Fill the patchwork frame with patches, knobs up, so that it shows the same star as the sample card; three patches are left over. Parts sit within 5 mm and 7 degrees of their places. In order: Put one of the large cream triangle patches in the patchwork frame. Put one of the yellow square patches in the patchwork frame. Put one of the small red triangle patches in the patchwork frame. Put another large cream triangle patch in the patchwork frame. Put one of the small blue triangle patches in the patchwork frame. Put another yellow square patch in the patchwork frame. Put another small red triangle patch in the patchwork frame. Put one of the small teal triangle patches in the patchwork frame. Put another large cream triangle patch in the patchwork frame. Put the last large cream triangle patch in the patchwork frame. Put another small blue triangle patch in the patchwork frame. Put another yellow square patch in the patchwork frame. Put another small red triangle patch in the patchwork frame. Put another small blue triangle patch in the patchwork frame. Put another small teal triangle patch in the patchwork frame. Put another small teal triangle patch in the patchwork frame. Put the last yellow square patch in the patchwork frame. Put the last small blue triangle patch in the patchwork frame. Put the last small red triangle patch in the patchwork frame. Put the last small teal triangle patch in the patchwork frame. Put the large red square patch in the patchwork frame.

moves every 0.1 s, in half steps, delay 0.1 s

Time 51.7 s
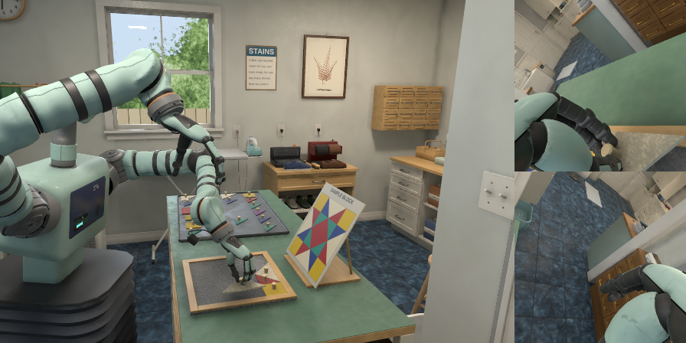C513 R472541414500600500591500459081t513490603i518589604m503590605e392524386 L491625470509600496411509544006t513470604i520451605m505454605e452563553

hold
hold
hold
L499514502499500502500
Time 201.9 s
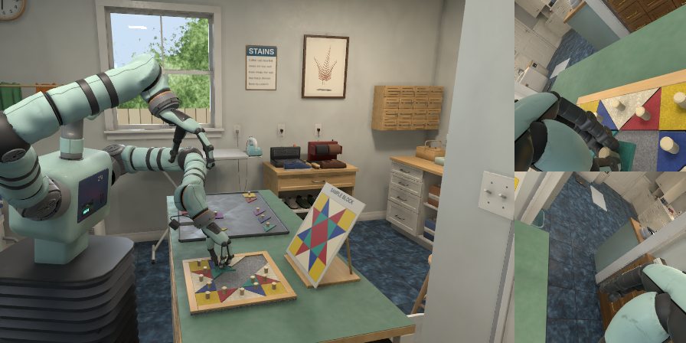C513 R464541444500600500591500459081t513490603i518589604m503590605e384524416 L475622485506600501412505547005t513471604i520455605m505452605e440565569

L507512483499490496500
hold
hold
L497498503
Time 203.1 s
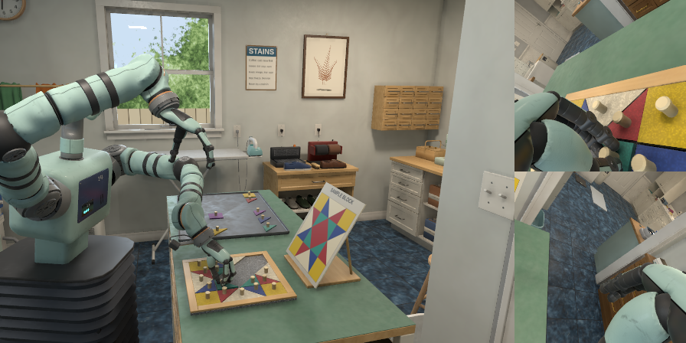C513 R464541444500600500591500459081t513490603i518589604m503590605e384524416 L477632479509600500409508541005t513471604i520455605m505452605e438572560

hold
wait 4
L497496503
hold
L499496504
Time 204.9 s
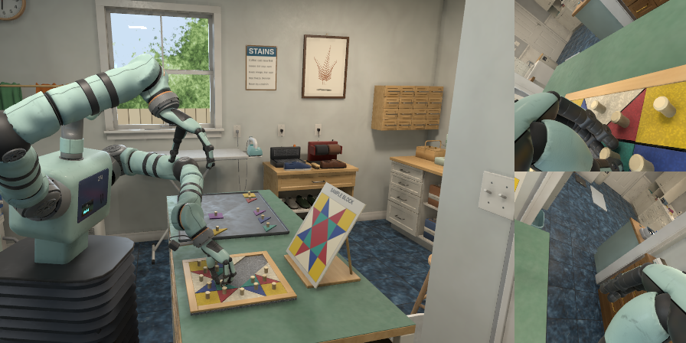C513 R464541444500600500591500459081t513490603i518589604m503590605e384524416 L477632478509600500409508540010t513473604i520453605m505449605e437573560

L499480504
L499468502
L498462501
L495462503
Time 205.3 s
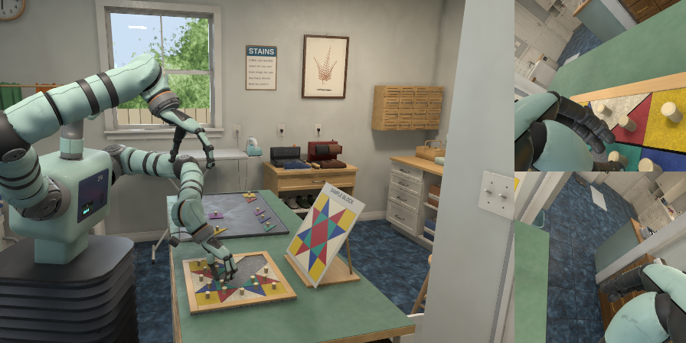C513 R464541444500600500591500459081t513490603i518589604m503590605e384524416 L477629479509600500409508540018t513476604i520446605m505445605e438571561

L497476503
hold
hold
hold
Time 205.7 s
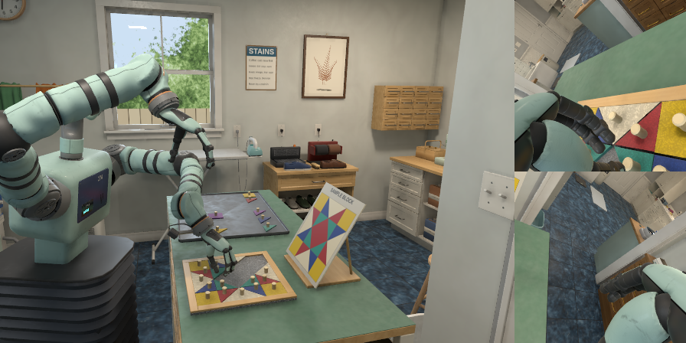C513 R464541444500600500591500459081t513490603i518589604m503590605e384524416 L477624479509600500409508541018t513476604i520446605m505445605e438568561

L498488520500498500500t500503500i500497500m500497500
L500482544500494500500t500507500i500492500m500493500e509478532
L501478575499488502500t500507500
L504478606499484502500m500495500
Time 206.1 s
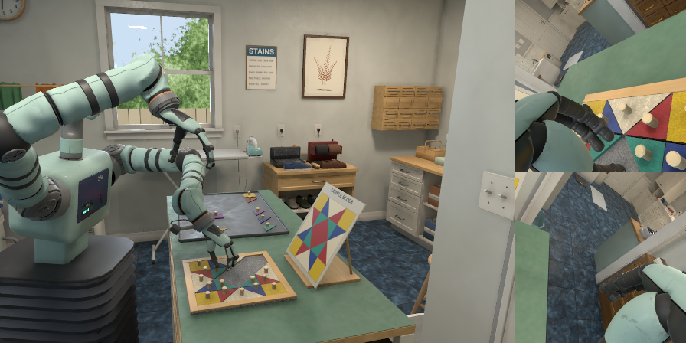C513 R464541444500600501591500459081t513490603i518589604m503590605e384524416 L477622485509600500408508537026t513480604i520441605m505441605e439566565

L506488623499480502500
L506496629501478502500
L506498629501480502500
L504498628501480504500
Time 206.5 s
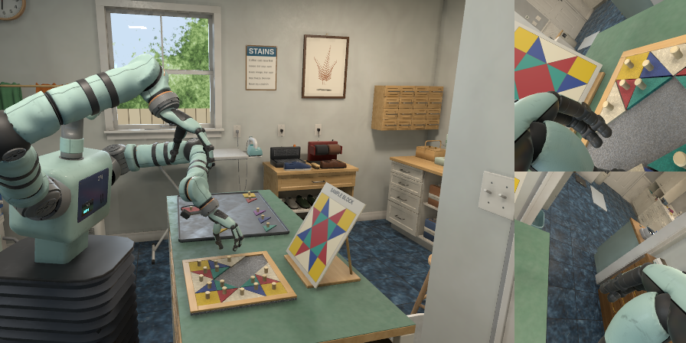C513 R464541444500600500591500459081t513490603i518589604m503590605e384524416 L479620512508600500403508523033t513483604i520438605m505438605e442560587

L503498630501478504500e482484597
L506498629501478502500e475482593
L506498629501478502500
L506498629501478502500
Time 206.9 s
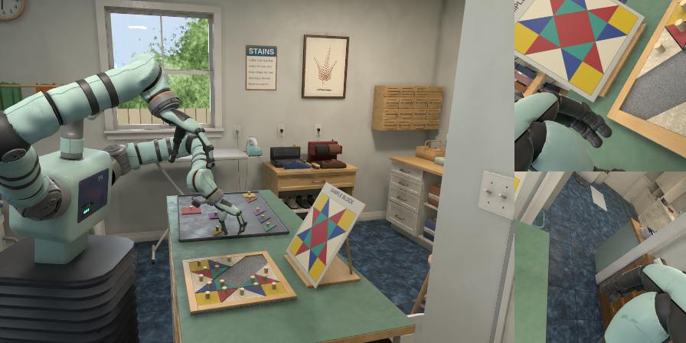C513 R464541444500600501591500460081t513490603i518589604m503590605e384524415 L481620540507600501401507508033t513483604i520438605m505438605e438557609

L505498631501480502500
L505498631501480502500
L506498629501478502500
L505498626501478502500
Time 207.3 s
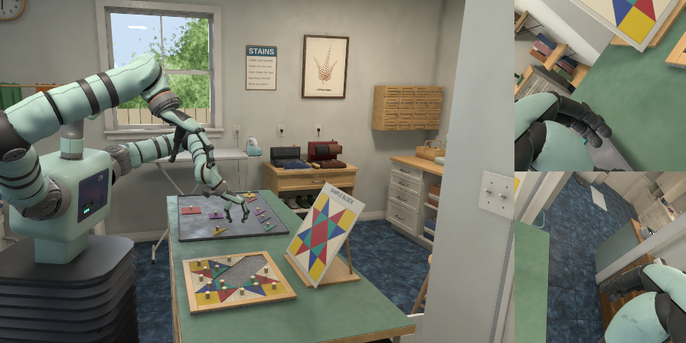C513 R464541444500600500591500459081t513490603i518589604m503590605e384524416 L482620568505600502400505492033t513483604i520438605m505438605e428556629

L505498626501478502500
L506498627499480502500e441492553
L506498627499480502500
L505496624499480502500
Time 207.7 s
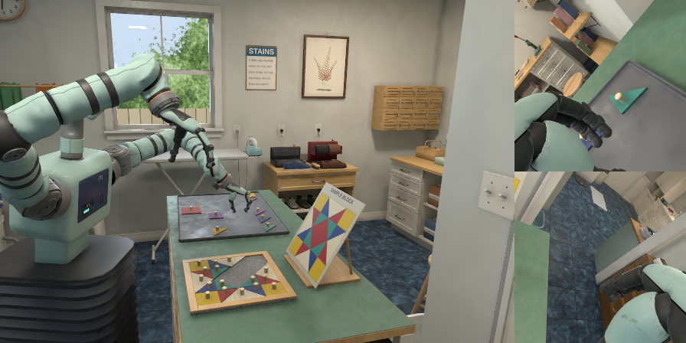C513 R464541445500600500591500459081t513490603i518589604m503590605e384524416 L484620597503600502403504476033t513483604i520438605m505438605e414555644

L505496626500478500500
L506498627500478500500
L507498625502480501500
L505496624502480501500
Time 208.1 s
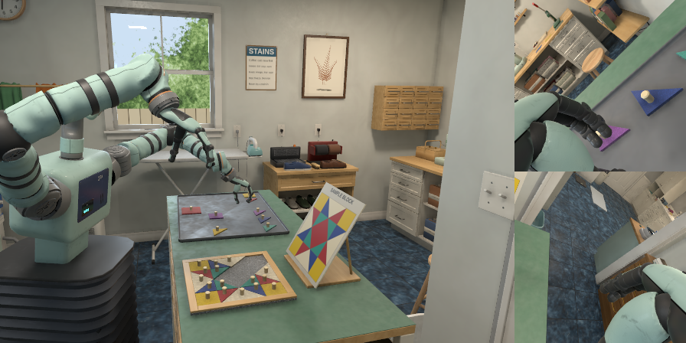C513 R464541445500600500591500459081t513490603i518589604m503590605e384524416 L486620625502600501408502461033t513483604i520438605m505438605e402555652

L505496624500480500500
L505496624500480500500
L505496624500478500500e498500501
L505496624500478500500
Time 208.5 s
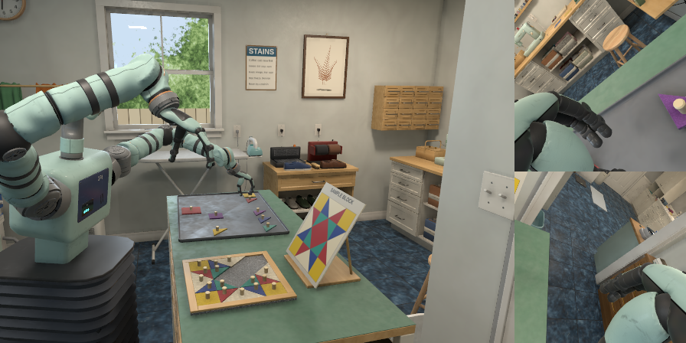C513 R464541445500600500591500459081t513490603i518589604m503590605e384524416 L487620653501600501415501447033t513483604i520438605m505438605e396556655

L505496624500480500500
L505498624500480500500
L506498621500480500500
L507500612502480501500
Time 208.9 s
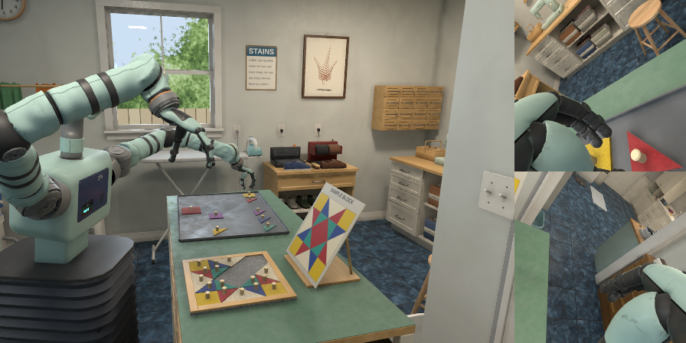C513 R464541445500600500591500459081t513490603i518589604m503590605e384524415 L488620678500600500423500436033t513483604i520438605m505438605e398558655

L504500585502486501500
L502500551502490499500
L500498523
hold
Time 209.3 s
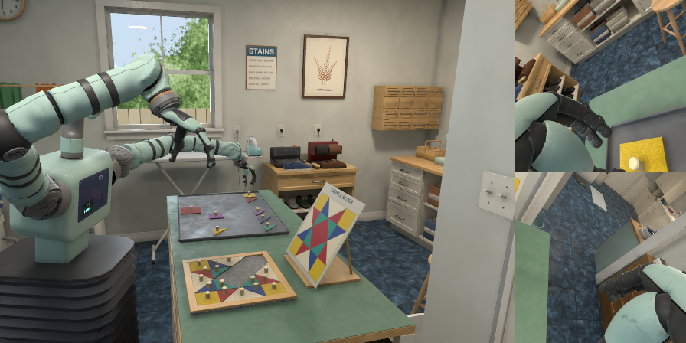C513 R464541445500600500591500459081t513490603i518589604m503590605e384524416 L490621698500600499431500427033t513483604i520438605m505438605e406564651

hold
hold
L499498496500500500500
hold
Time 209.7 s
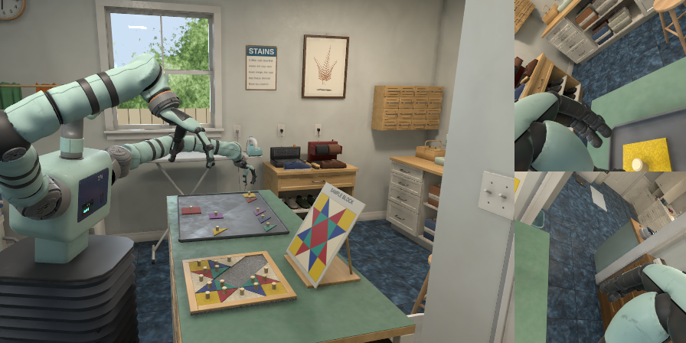C513 R464541445500600500591500459081t513490603i518589604m503590605e384524416 L490621698500600500431500427033t513483604i520438605m505438605e407564651

L499508498t500495500i500505500m500505500
L497530495
L497542495i500505500m500505500
L499540496t500496500i500505500m500505500
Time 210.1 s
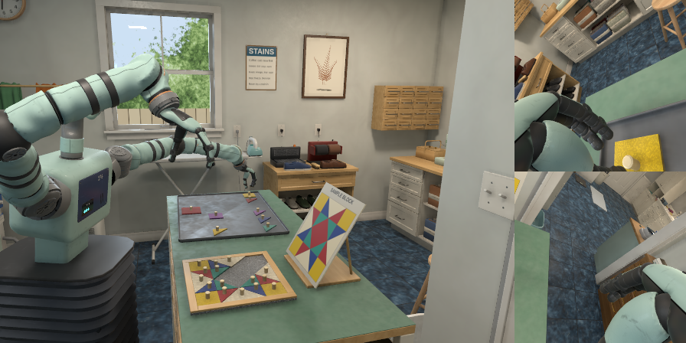C513 R464541445500600500591500459081t513490603i518589604m503590605e384524416 L490625698500600500431500427027t513480604i520441605m505441605e407566651

L499532496t500496500i500505500m500505500
L497522497i500505500m500505500
L496510499t500497500i500505500m500505500
L496502499t500497500i500505500m500505500
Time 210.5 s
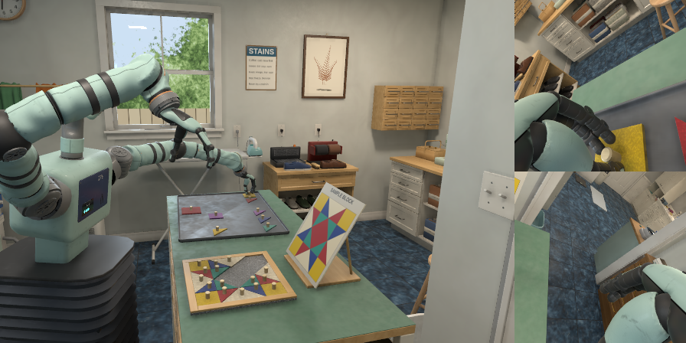C513 R464541445500600500591500459081t513490603i518589604m503590605e384524416 L490633698500600500431500427016t513476604i520447605m505447605e409570650

Lt500496500i500505500m500505500
Lt500496500
Lt500496500
hold
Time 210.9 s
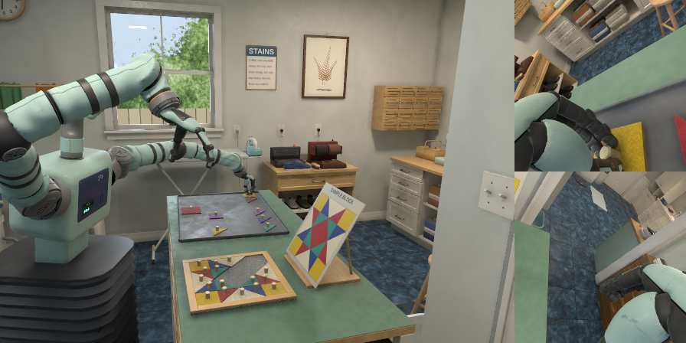C513 R464541445500600500591500459081t513490603i518589604m503590605e384524416 L490634698500600500431500427007t513472604i520452605m505452605e409571650

L499486498t500500499e506492495
L497470497
L497452497i499501500
L497438497t500499500i499502499m500502499
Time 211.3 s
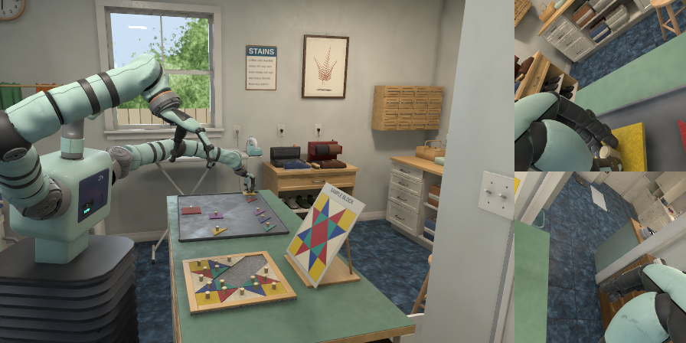C513 R464541445500600500591500459081t513490603i518589604m503590605e384524416 L490630698500600500431500427007t513472604i520452605m505452605e408568650

L497448497i500502500
L496474499
hold
hold
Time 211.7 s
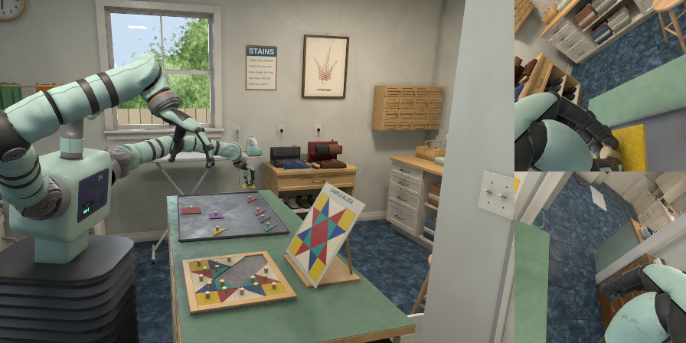C513 R464541445500600500591500459081t513490603i518589604m503590605e384524416 L490622698500600500431500427006t513472604i520453606m505453605e407564651

L498496499
hold
hold
Lm500500501
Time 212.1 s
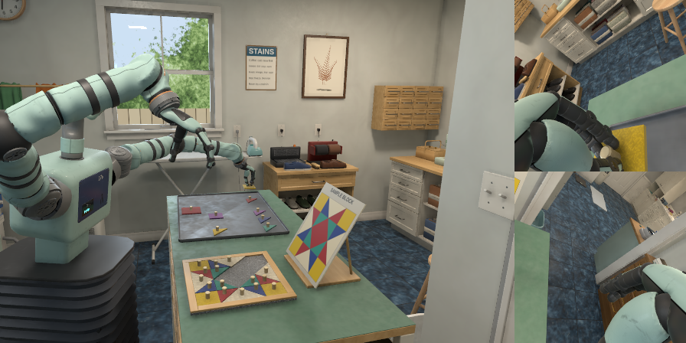C513 R464541445500600500591500459081t513490603i518589604m503590605e384524416 L490622698500600500431500427006t513472604i520454606m505453605e407564651

hold
L498496493
Lm500501499
L497494495
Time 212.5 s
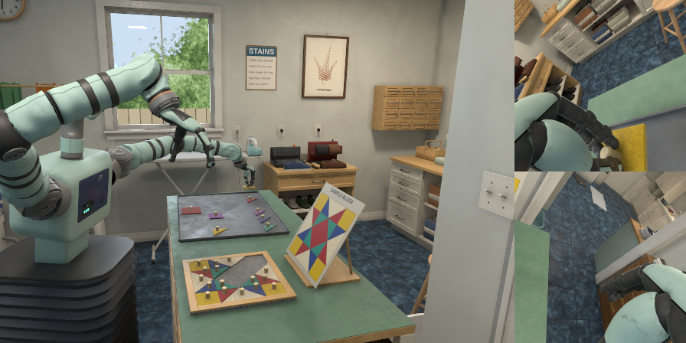C513 R464541445500600500591500459081t513490603i518589604m503590605e384524416 L490622697500600500431500427006t513472604i520454606m505453606e407564651

hold
hold
L497490480500504500500
L498482456500510500500
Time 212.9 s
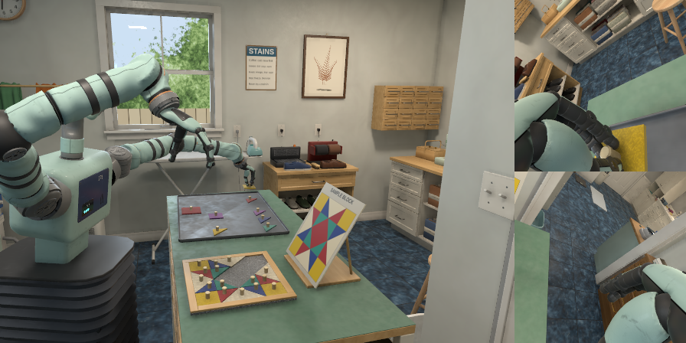C513 R464541445500600500591500459081t513490603i518589604m503590605e384524416 L490622697500600500431500428006t513472604i520454606m505453605e407564651

L502478423500518500500
L504478393500526500500
L503484376501530498500
L505492370499530498500e489480501
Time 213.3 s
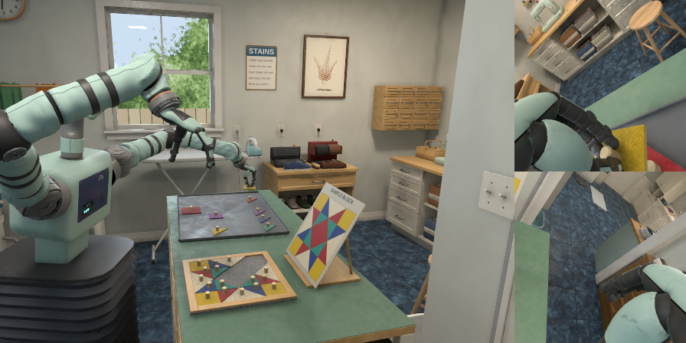C513 R464541445500600500591500459081t513490603i518589604m503590605e384524416 L491618678500600501421501439006t513472604i520454606m505453605e401559654

L507494369498530499500
L505496368500532500500
L505498370498532499500
L505496370498532499500
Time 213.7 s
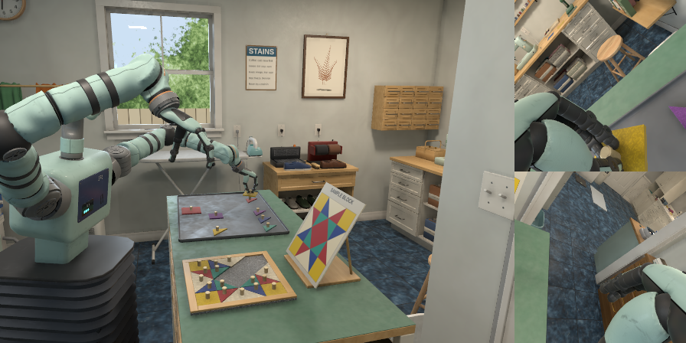C513 R464541445500600500591500459081t513490603i518589604m503590605e384524416 L493618649502600501409502460006t513472604i520454606m505453605e399555654

L505496368500532500500
L505496368498530499500
L505498370498530499500e543500473
L507498371498532499500e547496468
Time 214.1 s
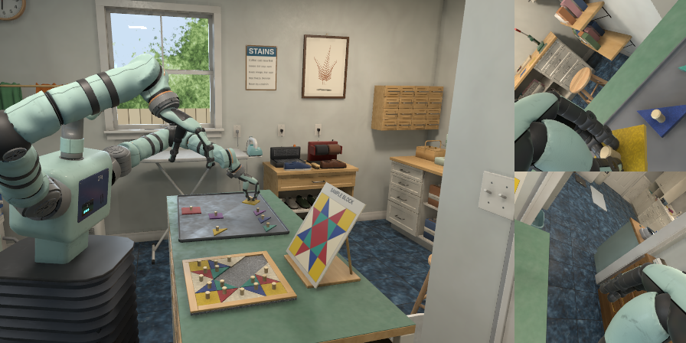C513 R464541445500600500591500459081t513490603i518589604m503590605e384524416 L494618624503600501402503479006t513472604i520454606m505453605e405556651

L507496371499532498500
L504496372499530498500
L504496374498530499500
L506496374501532498500
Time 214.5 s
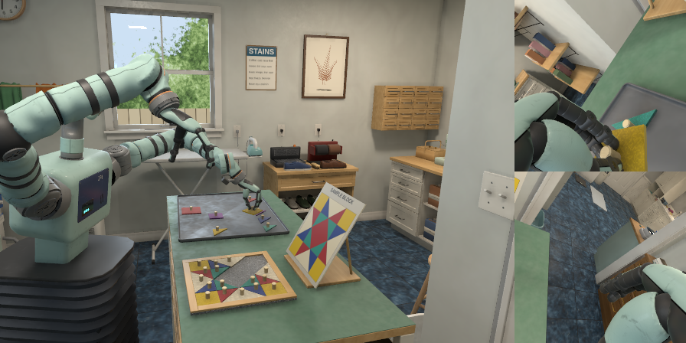C513 R464541445500600500591500459081t513490603i518589604m503590605e384524416 L496618592504600499400504506006t513472604i520454606m505453605e415556643

L506496373499532498500
L504496372499530498500e555510435
L504496372499530498500e552508428
L504498372499530498500e550512421
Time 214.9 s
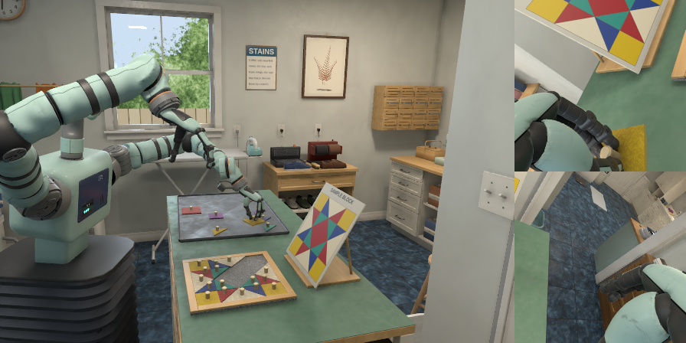C513 R464541445500600500591500459081t513490603i518589604m503590605e384524416 L498618563504600499405505529006t513472604i520454606m505453605e427558630

L506496374499530498500e545516419
L505498376498530499500e539520416
L506514381496530499500e534528414
L505528391497526497500
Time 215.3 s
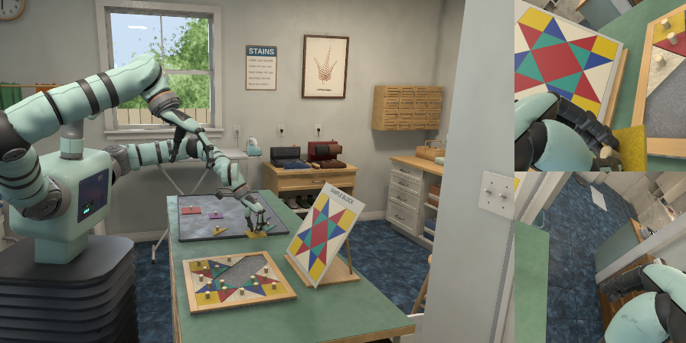C513 R464541444500600500591500459081t513490603i518589604m503590605e384524416 L499618538504600498412505548006t513472604i520454606m505453605e437561612

L502530423499518498500
L500526456499512498500
L499514483
L498502499
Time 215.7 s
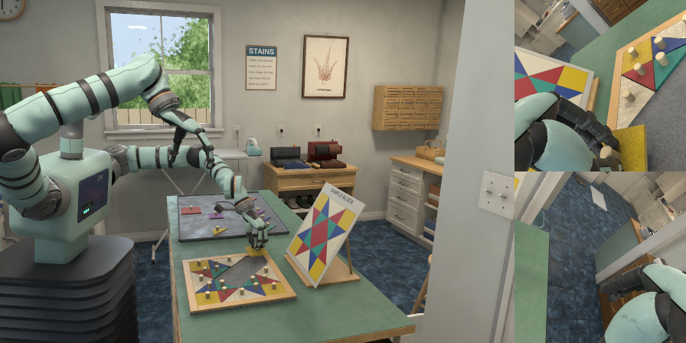C513 R464541444500600500591500459081t513490603i518589604m503590605e384524415 L500625519504600496421506562006t513472604i520454606m505453605e441567598

hold
hold
hold
hold
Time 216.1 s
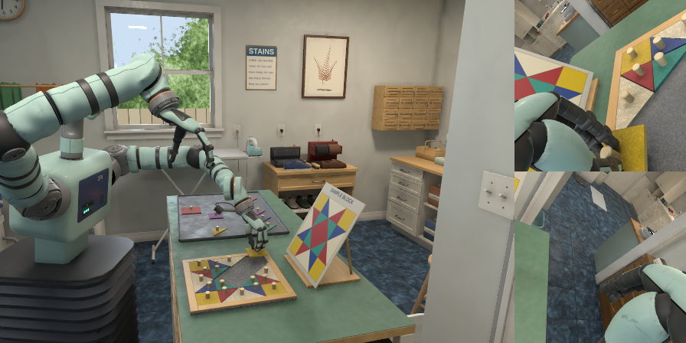C513 R464541444500600500591500459081t513490603i518589604m503590605e384524415 L500625519505600496421507561006t513472604i520454606m505453605e442568597

L499496504
L500498506
L498498506
hold
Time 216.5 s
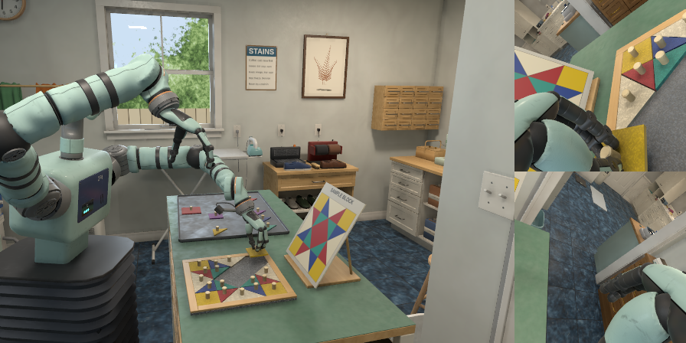C513 R464541444500600500591500459081t513490603i518589604m503590605e384524415 L501625519505600496421507561006t513472604i520454606m505453605e442568598

hold
L498514501
L498528501499500502500
L498528501
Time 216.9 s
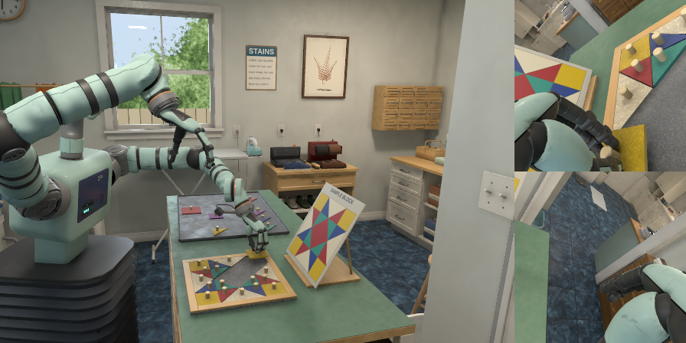C513 R464541444500600500591500459081t513490603i518589604m503590605e384524415 L501628520505600496421506561006t513472604i520454606m505453605e442569598

L498520501
L497512503
L496502505
L498498506
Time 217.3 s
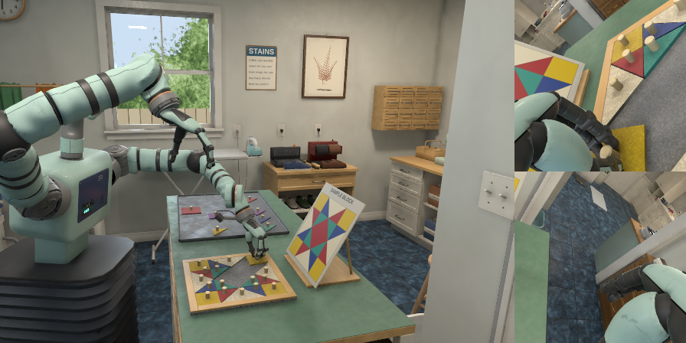C513 R464541444500600500591500459081t513490603i518589604m503590605e384524415 L501633520504600495421506561006t513472604i520454606m505454605e442572597

L498500506
L499500504
hold
hold
L499486502
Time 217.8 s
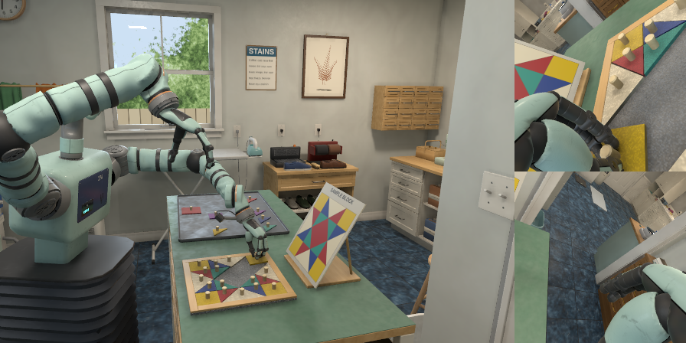C513 R464541444500600500591500459081t513490603i518589604m503590605e384524415 L501633520504600495421506561006t513472604i521454606m505454605e442572598

L498476501
L496472501
L496474499
L496478499
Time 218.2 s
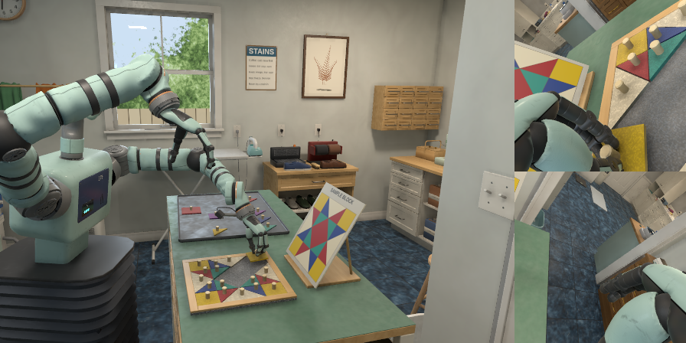C513 R464541444500600500591500459081t513490603i518589604m503590605e384524416 L501629520504600495421506561006t513472604i521453606m505454605e442570598

L496480499
L496484499
L498492501
hold
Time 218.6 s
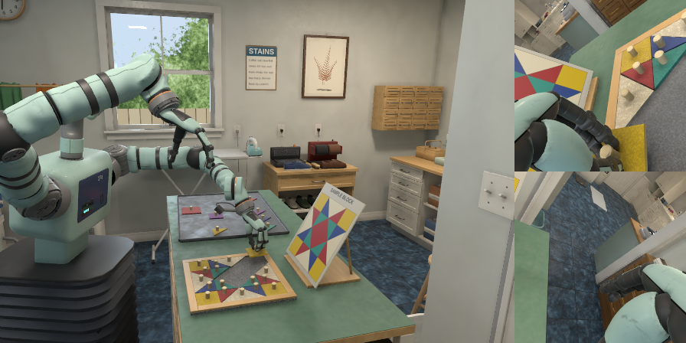C513 R464541444500600500591500459081t513490603i518589604m503590605e384524415 L500625520504600495421506561006t513472604i521454606m505454605e442568598

hold
L497514503503500503500
L498530501505498506500
L498528501503498505500
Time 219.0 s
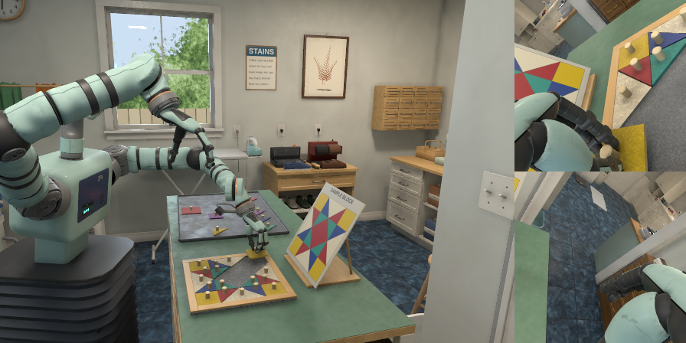C513 R464541444500600500591500459081t513490603i518589604m503590605e384524415 L500628520502600497421504561006t513472604i521454606m505454605e442569597

L498520501
L497512503
L498504506
L498498506
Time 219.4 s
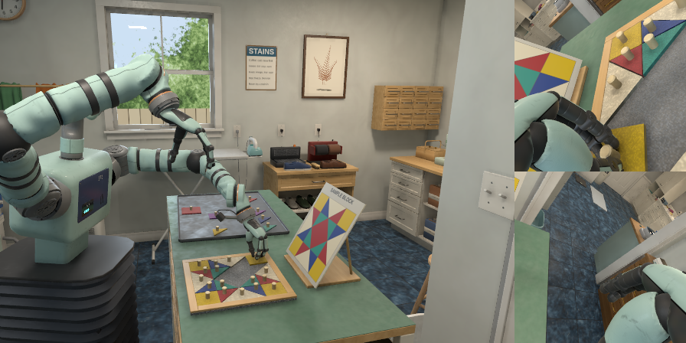C513 R464541444500600500591500459081t513490603i518589604m503590605e384524415 L500633520501600498421502561006t513472604i521453606m505454605e442572596

L498498506
hold
Li499501499
hold
hold
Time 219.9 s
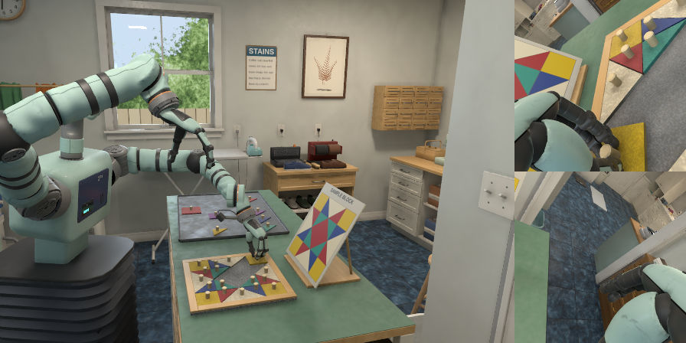C513 R464541444500600501591500459081t513490603i518589604m503590605e384524415 L501633520501600498421502561006t513472604i520453606m505454605e442572596

L497498503t500499500i500501500
Lt500501500i500501500
Li500499500m500499500
Lt500502500m500498500
L497494503t500503500i500497500m500497500
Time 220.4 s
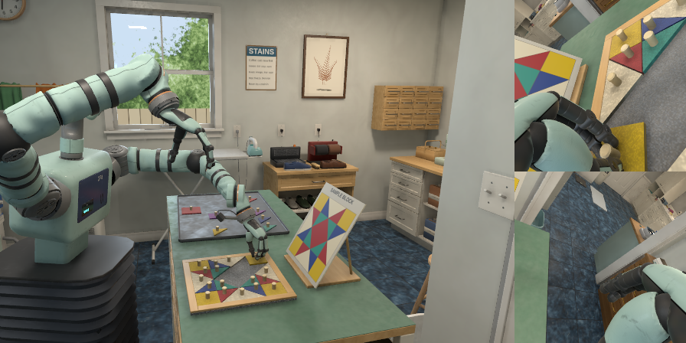C513 R464541444500600500591500459081t513490603i518589604m503590605e384524415 L500633521501600498421502561007t513472604i520452606m505454605e442572596

Lt500504500i500497500m500496500
L498494501t500509500i501488499m500490500
L498490501t500511500i500487499m500487500
L498474501t500507500i500490500
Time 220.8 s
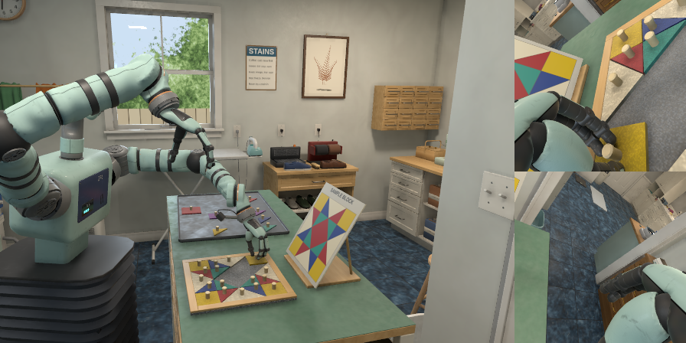C513 R464541444500600500591500459081t513490603i518589604m503590605e384524415 L500632521501600498421502561020t513478604i521445605m505447605e442572596

L497458503i499495500e500474500
L499460518502502501500
L499466537502504501500
L502466571500506500500
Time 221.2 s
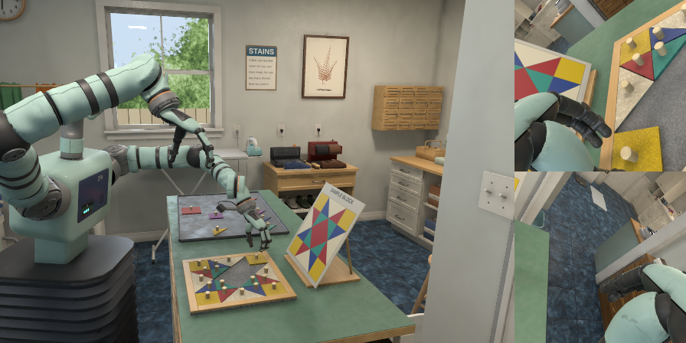C513 R464541444500600501591500459081t513490603i518589604m503590605e384524415 L501625523501600499421501561033t513483604i520438605m505438605e441568598

L503466603500508500500
L504476622499510502500
L506490629501512502500
L505498631502512501500
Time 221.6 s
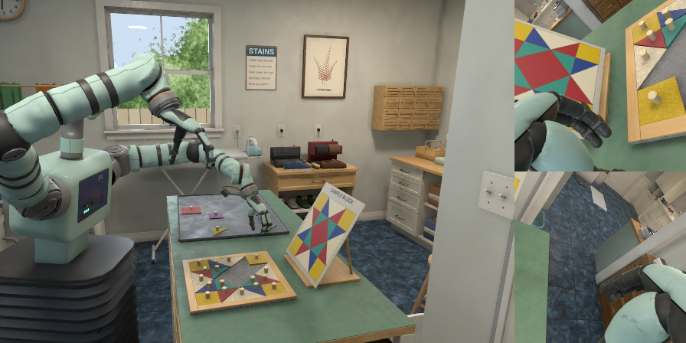C513 R464541444500600500591500459081t513490603i518589604m503590605e384524415 L502620546500600499425501567033t513483604i520438605m505438605e437566615

L506498629502512501500
L506498629502512501500e465510556
L506498629502510501500
L506496627500510500500
